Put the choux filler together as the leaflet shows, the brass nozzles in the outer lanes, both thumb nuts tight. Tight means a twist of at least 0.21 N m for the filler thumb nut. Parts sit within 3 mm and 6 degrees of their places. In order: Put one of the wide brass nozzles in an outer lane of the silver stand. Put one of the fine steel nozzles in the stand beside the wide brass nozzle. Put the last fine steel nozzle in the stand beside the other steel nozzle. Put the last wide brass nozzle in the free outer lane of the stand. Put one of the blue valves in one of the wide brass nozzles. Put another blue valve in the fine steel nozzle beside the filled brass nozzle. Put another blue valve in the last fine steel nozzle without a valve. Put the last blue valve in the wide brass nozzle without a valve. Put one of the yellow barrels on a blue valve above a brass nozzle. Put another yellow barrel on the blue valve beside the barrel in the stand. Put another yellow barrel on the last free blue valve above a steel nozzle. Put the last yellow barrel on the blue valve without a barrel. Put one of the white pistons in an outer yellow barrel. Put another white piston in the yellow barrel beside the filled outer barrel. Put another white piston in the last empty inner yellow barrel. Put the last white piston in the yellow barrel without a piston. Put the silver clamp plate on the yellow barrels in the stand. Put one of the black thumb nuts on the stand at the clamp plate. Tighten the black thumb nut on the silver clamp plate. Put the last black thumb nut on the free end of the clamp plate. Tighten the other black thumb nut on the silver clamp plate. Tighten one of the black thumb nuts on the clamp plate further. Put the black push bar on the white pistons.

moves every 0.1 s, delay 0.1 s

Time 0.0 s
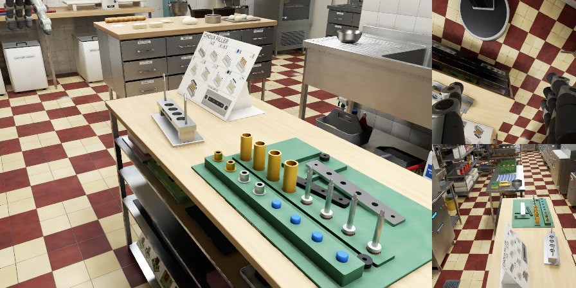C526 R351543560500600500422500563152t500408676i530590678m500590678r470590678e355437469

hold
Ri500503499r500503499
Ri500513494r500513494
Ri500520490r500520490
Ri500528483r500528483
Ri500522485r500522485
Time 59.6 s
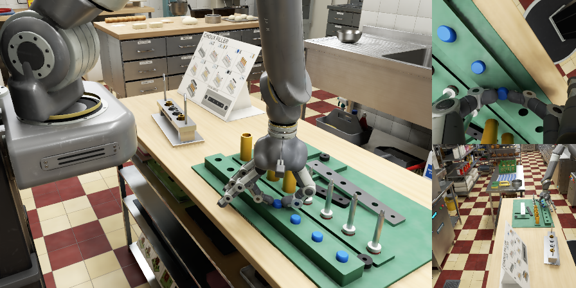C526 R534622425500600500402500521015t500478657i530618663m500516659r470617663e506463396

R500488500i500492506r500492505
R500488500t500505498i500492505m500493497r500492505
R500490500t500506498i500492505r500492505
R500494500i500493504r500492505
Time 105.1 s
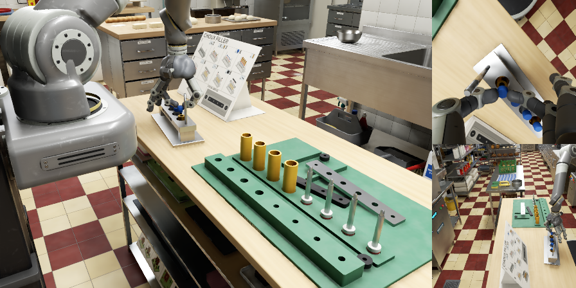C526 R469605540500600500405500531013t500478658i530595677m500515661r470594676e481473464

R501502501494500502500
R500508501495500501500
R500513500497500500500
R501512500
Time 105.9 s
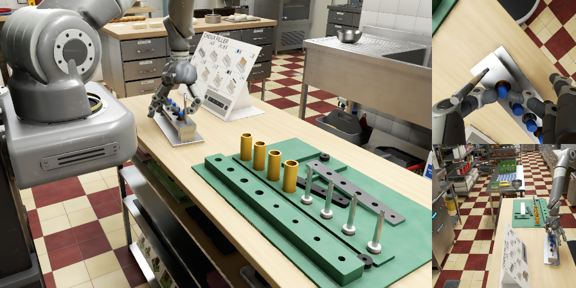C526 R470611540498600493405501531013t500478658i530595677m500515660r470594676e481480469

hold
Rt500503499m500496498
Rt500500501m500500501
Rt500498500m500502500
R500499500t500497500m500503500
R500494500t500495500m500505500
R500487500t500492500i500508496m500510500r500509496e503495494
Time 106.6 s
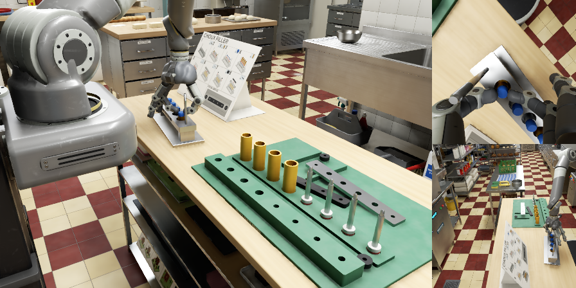C526 R470611540498600493405501531017t500477659i530595677m500517660r470594676e481479469

R502479499t500486501i500517491m500517500r500519490e502491491
R505473499t500489500i500519489
R516470498t500493499i500515490r500516489
R528470496i500511492r500513490
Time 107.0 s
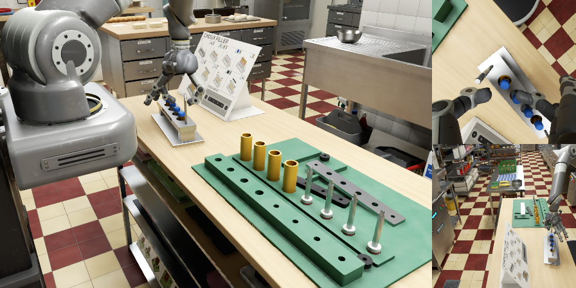C526 R471600540499600494405501531044t500465659i530612668m500532661r470611667e482475465

R541471491501500500500t500499500i500510491r500511492
R548472485i500508493
R549475476501500500500r500503497
R548481468501500500500r500501499
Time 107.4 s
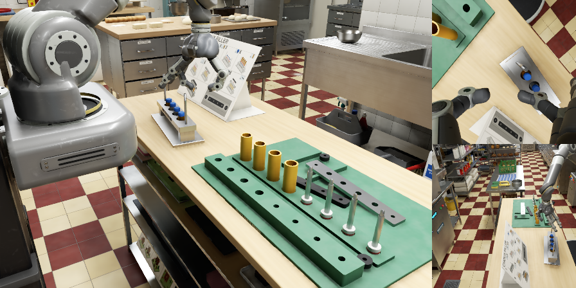C526 R490587535499600495405500530048t500464658i530623658m500534661r470624658e486468455

R543491459501500500500
R538499453502500499500
R533509450
R530517450501500500500
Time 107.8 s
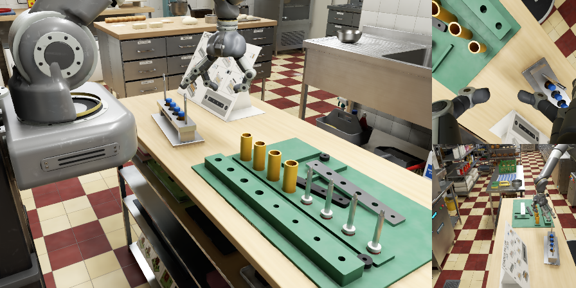C526 R509585516500600498405500530048t500463658i530624657m500534661r470625657e491461439

R527525455501500500500
R523530460
R517531470
R511529482500501499500
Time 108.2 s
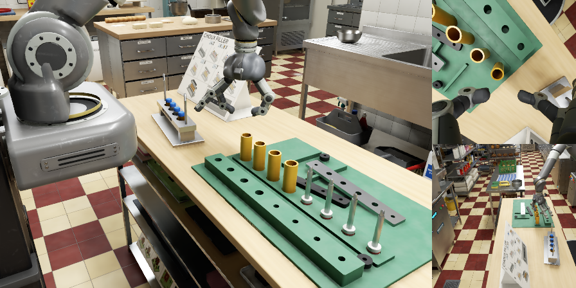C526 R520596497499600499405500530048t500463658i530624657m500534661r470625657e496460428

R505524492
R501516498
R499508500
hold
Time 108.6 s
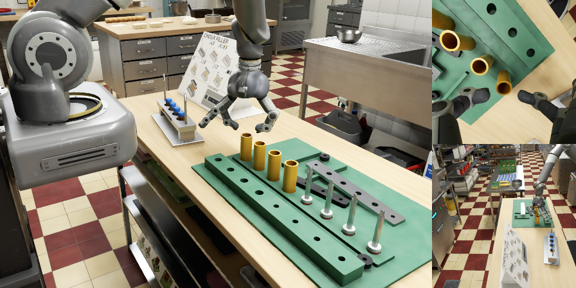C526 R522606493500600500405500531048t500464658i530624657m500534661r470625657e500464429

hold
hold
R500503499501500500500
R499508499
R499514499
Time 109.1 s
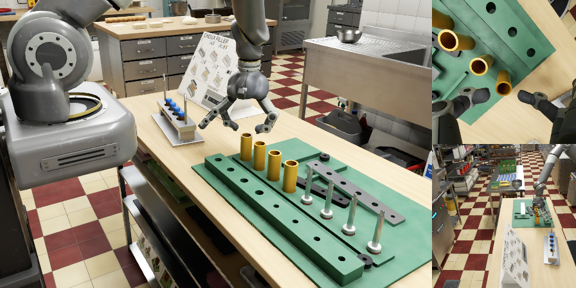C526 R522606493500600500405500531048t500464658i530624657m500534661r470625657e501465430

R499517500
R500515500
R500510500e507508501
Re505505499
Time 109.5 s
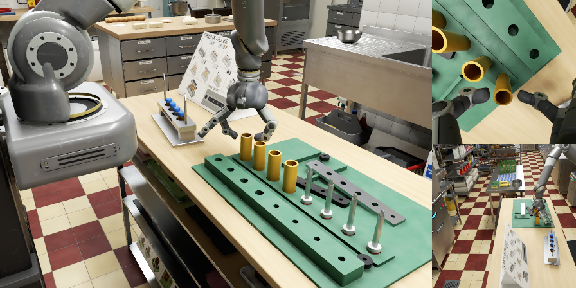C526 R521613493500600500405500531048t500464658i530624657m500534661r470625657e503468432

R500501500
hold
hold
Rt500503500m500496500
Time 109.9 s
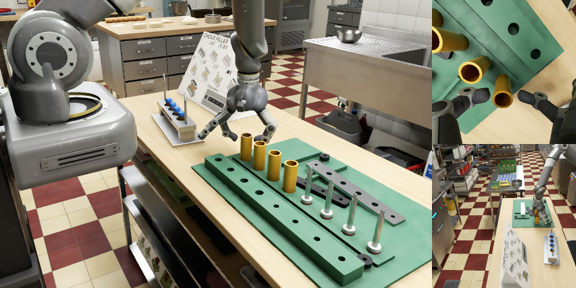C526 R521614493500600500405500531048t500464658i530624657m500534661r470625657e504469432

Rt500504500
hold
Rt500503500m500494500
Rt500506500
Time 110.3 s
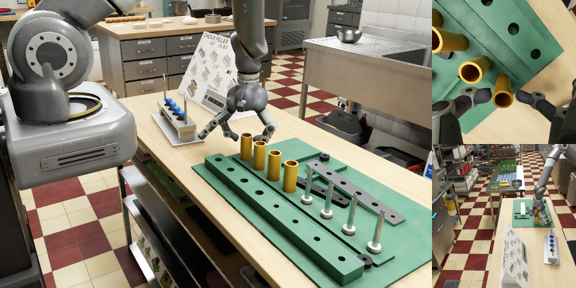C526 R521614493500600500405500531041t500467658i530624657m500531660r470625657e504469432

Rm500494500
Rt500505500m500494500
Rm500494500
Rt500500499m500496498r500499501
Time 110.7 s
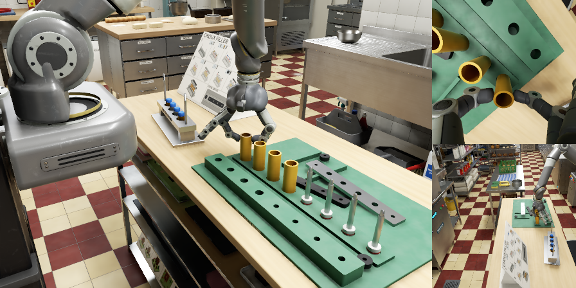C526 R521614493500600500405500531031t500471659i530624657m500525661r470625657e504469432

Rt500505496i500495505m500490494r500494505
Rt500510494i500493506m500483490r500493506
Rt500511494i500493506m500483491r500493506
Rt500512495i500492506m500482492r500492506
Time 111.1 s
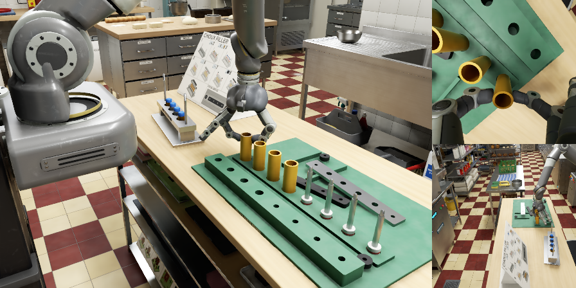C526 R521614493500600500405500531028t500472657i530619662m500523659r470619661e504469432

R500497500i500492506r500492506
R500493500i500492506r500492506
R500489499i500492505r500492505
R500487499i500492505r500492505
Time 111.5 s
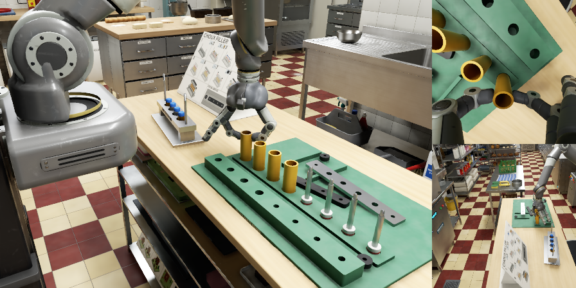C526 R521612493500600500405500531027t500472657i530611668m500523659r470611668e503469431

R500488500
R500491501i500493504r500493504
hold
hold
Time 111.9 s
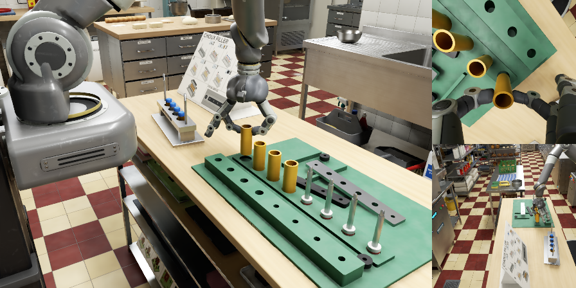C526 R521608493500600501405500531027t500472657i530602673m500523659r470602673e502466429

hold
R500494501i500498501r500498501
R499486503500499500500
R496478509
R493472517500499501500
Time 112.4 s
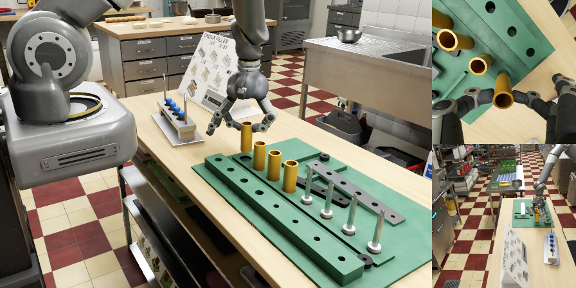C526 R521605494500600501405500530027t500472657i530599675m500523659r470599675e501464428

R487468526500498501500
R481466535500497500500
R474468541500496500500
R471471545500496500500
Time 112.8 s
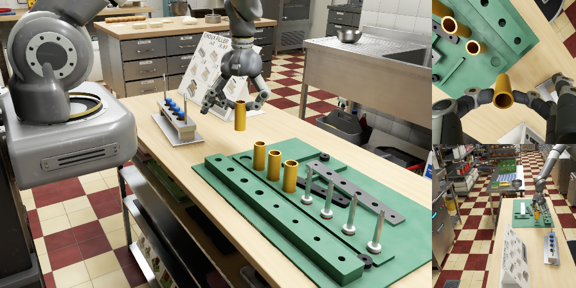C526 R516591505500600501404499527027t500472657i530599675m500523659r470599675e495460430

R468475546500495500500
R465480546500495500500
R463485546500495500500
R462488546500494500500
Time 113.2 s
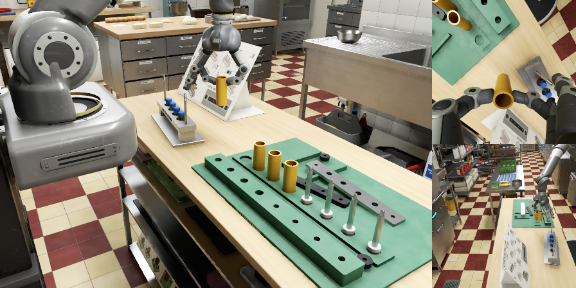C526 R501580525500600501402500520027t500472657i530599675m500523659r470599675e489460441

R460492545501494500500
R459495545501494500500
R458500544501495501500
R458504544501495500500
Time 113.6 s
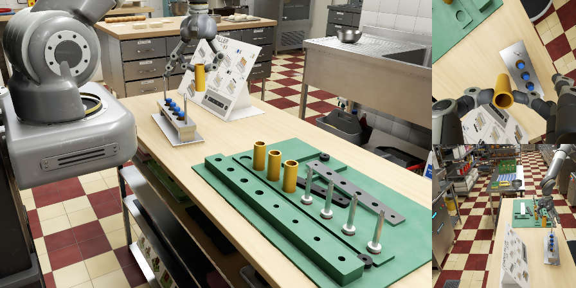C526 R483576546499600501401499511027t500472657i530599675m500523659r470599675e483466455

R458510542501495500500
R458514540501495500500
R465518533501496500500
R472520526
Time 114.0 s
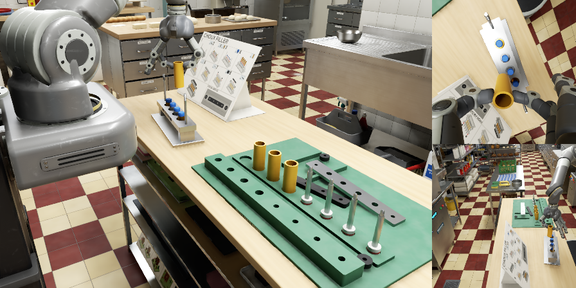C526 R464580565499600501400499504027t500472657i530599675m500523659r470599675e474477472

R482520517501499500500
R490518510501499500500
R496515504
R500511501
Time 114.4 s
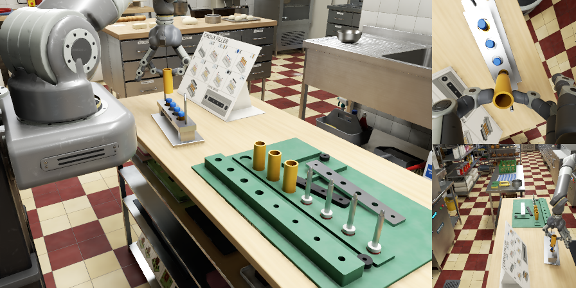C526 R455588574499600500400499501027t500472657i530599675m500523659r470599675e468487481

R501506499
hold
hold
R500499500
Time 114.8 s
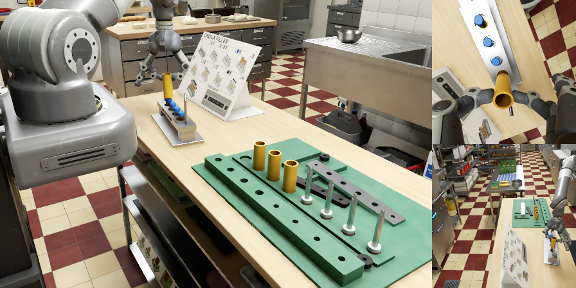C526 R455592574499600501400499501027t500472657i530599675m500523659r470599675e468488481

R500500500
R501502500501500501500
R501504500
R501505500
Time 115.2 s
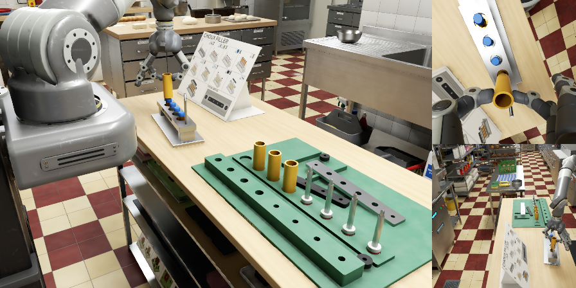C526 R455592574498600502400498501027t500472657i530599675m500523659r470599675e469488481

R500505500
R500505500e504505501
R500505499
R501505500
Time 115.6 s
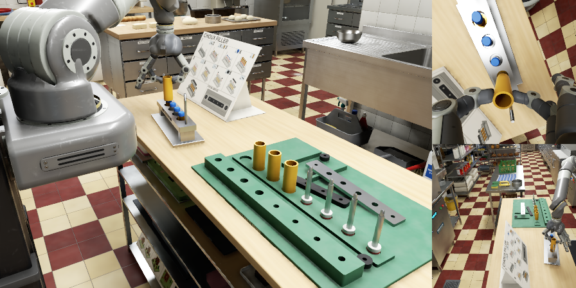C526 R455595574498600502400498501027t500472657i530599675m500523659r470599675e470490481

R500505500
R499505500
R500505499
R500505499
